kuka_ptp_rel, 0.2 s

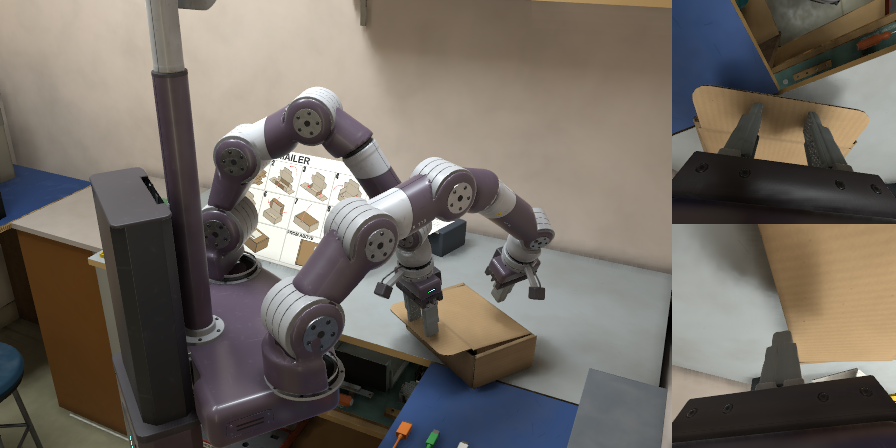R joints -6 43 21 63 32 49 -105, 582 -44 110, 9 42 -90, -100 1 -9, 0. L joints -41 18 30 98 -16 28 56, 382 -52 105, 18 1 -98, -2 100 1, 50. Torso joints 672. Camera -271 -989 874, 40 81 -44, 90 -44 -1

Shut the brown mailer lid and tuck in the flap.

R: PTP_REL {A1 -0.10, A2 -0.09, A3 0.06, A4 0.10, A5 0.03, A6 -0.10, A7 0.04}
L: PTP_REL {A1 0.05, A2 -0.25, A3 -0.01, A4 0.21, A5 0.04, A6 0.04, A7 -0.09}
